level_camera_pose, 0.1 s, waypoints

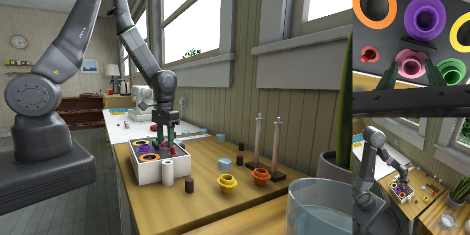R -43 216 643, 0 100 -1, -66 0 75, 49. Base. Camera 298, 0 19 98, 100 1 0
R489554411500600499434500575049 B500500500

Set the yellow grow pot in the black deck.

R489550411500600500434500575055
